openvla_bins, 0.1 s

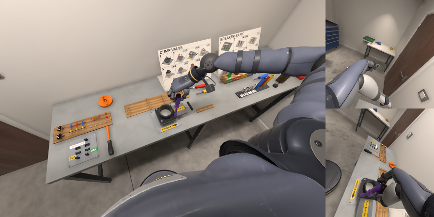R 78 -47 617, 2 53 85, -100 7 -2, 20, tips 15 28 124, 24 61 125, 5 65 125, -11 43 56, -22 42 51. L -506 -2 180, -65 -15 74, 63 -65 42, 96, tips 15 12 123, 21 -106 124, 4 -106 125, -13 -107 122, -28 -104 102. Base. Head -22 57. Camera 1614, 0 -54 -84

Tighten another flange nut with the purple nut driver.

128 128 129 128 108 97 14 128 128 128 128 128 128 128 128 128 128 128 128 128 128 128 128 128 128 128 128 128 255 128 128 128 128 128 128 128 128 128 128 128 128 128 128 128 128 128 128 128 128
